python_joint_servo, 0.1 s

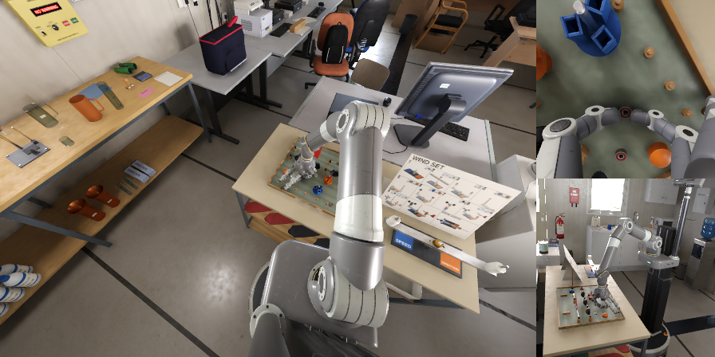R joints -5 61 12 90 -31 42 -109, 611 125 17, -7 -4 -100, -60 80 1, 14, tips 0 -20 158, 30 124 157, 0 17 160, -30 125 157. Torso joints 870. Base. Camera 7 174 925, 52 14 -85, 25 -97 0
arm.servo_j([-0.081, 1.066, 0.208, 1.564, -0.548, 0.738, -1.911])
arm.gripper.move(0.014)
arm.move_thumb(0.000, -0.020, 0.158)
arm.move_index(0.030, 0.124, 0.157)
arm.move_middle(0.000, 0.017, 0.160)
arm.move_ring(-0.030, 0.125, 0.157)
torso.move(0.870)
base.move(0.000, 0.000, 0.000)

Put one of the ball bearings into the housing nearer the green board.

arm.gripper.move(0.000)
arm.move_thumb(0.000, -0.019, 0.157)
arm.move_index(0.030, 0.124, 0.158)
arm.move_middle(0.000, 0.014, 0.160)
